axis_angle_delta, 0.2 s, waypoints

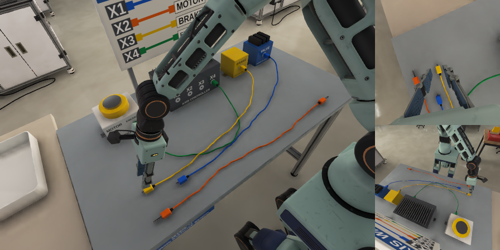R 397 388 93, 3 34 -94, 99 -12 -1, 36. Base. Camera 59 392 651, 58 -30 -76, -56 -83 -9

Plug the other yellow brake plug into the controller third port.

position: -0.1 0.0 -2.1; rotation: -0.01 0.00 1.00 1.3
base: 0.0 0.0 0.0
